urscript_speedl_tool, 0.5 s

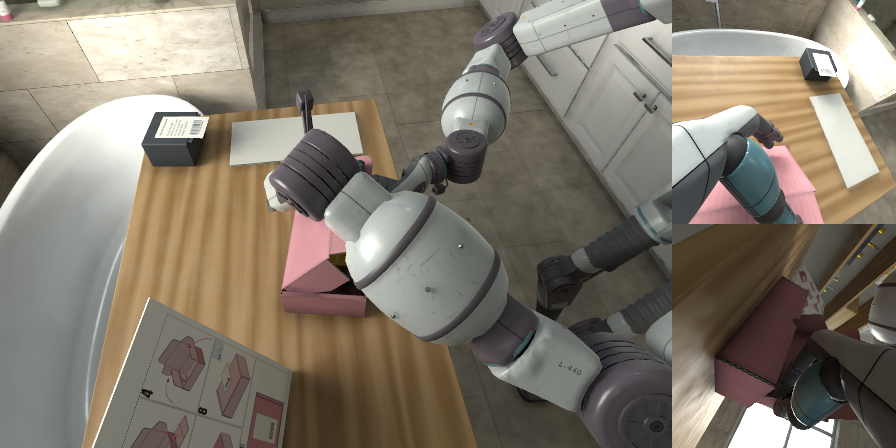R 2 618 534, -97 7 24, -25 -4 -97, 0, tips 22 44 153, 29 61 154, 5 64 152. L -40 543 495, 44 63 64, 85 -53 -6, 119, tips 21 18 150, 30 -130 153, 6 -131 155. Base. Camera 723, -2 81 59, 100 2 0

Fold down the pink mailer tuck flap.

speedl(in_tool([0.000, 0.000, 0.000, 0.00, 0.00, 0.00]), a=5) # right
rq_move(255) # right
set_thumb([-0.002, 0.000, 0.000]) # right
set_index([0.002, 0.002, 0.001]) # right
set_middle([0.001, -0.002, -0.002]) # right
speedl(in_tool([0.001, 0.023, -0.020, 0.15, 0.01, 0.14]), a=5) # left
rq_move(2) # left
set_thumb([0.001, 0.002, -0.001]) # left
set_index([0.000, 0.019, 0.001]) # left
set_middle([0.000, 0.017, 0.000]) # left
set_base([0.000, 0.000, 0.000])
